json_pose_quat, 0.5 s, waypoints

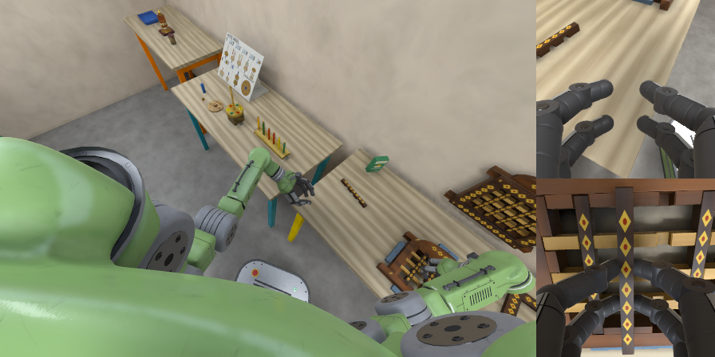R 335 -514 55, 2 -3 -100, -50 -86 1, 6, tips 19 -10 146, 18 12 147, -18 12 146, -18 -10 146. L 450 -14 105, -7 -82 -57, -100 9 0, 23, tips 18 20 147, 18 -19 146, -18 -19 146, -18 19 147. Base. Camera 95 21 834, 46 17 -87, 35 -94 0
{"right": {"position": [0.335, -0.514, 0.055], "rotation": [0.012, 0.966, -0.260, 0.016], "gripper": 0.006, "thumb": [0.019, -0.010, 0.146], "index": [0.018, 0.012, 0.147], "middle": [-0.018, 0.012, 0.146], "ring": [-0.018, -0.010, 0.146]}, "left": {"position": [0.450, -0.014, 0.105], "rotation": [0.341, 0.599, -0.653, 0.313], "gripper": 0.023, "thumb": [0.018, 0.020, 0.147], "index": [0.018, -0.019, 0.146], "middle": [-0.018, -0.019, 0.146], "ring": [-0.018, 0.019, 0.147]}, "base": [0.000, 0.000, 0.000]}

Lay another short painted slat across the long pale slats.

{"right": {"position": [0.335, -0.514, 0.052], "rotation": [0.016, 0.965, -0.259, 0.034], "gripper": 0.000, "thumb": [0.019, 0.020, 0.128], "index": [0.018, -0.030, 0.117], "middle": [-0.018, -0.028, 0.118], "ring": [-0.018, 0.029, 0.119]}, "left": {"position": [0.450, -0.013, 0.104], "thumb": [0.018, 0.019, 0.147], "index": [0.018, -0.018, 0.146], "middle": [-0.018, -0.018, 0.146]}}
